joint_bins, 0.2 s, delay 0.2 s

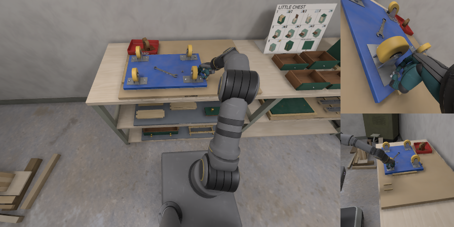R joints 10 37 -12 78 51 53 -73, 597 -64 63, -3 10 -99, 87 49 2, 3, tips 14 27 90, 15 49 91, 5 37 55. Torso joints 414. Base. Camera 9 155 592, 54 -3 -84, -5 -100 0

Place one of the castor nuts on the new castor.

128 128 128 128 128 128 128 0 128 128 128 128 128 128 128 128 128 128 128 128 128
